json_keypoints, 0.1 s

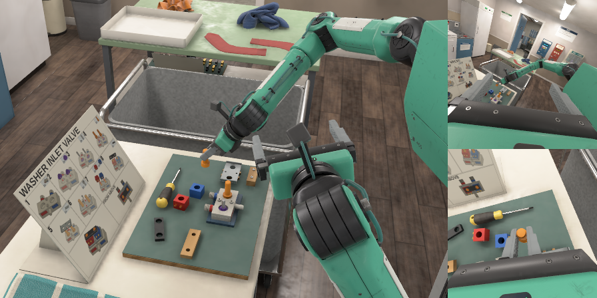R 531 -500 126, 55 -30 -78, -49 -87 0, 16. L 518 123 595, -14 -99 -7, -97 12 21, 110. Base. Camera 786 742 1028, -20 -80 -57, -98 22 4
{"right": {"points": [465.2, -463.6, 219.8, 540.1, -484.3, 126.5, 522.5, -515.9, 126.4]}, "left": {"points": [534.6, 241.9, 604.0, 455.1, 131.1, 609.3, 581.1, 115.5, 581.6]}, "base": [0.0, 0.0, 0.000]}

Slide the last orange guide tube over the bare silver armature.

{"right": {"points": [456.4, -418.0, 241.4, 531.5, -434.8, 147.9, 518.4, -463.3, 147.9]}, "left": {"points": [534.7, 241.5, 603.9, 455.2, 130.7, 609.3, 581.3, 115.2, 581.7]}, "base": [0.0, -0.1, 0.000]}
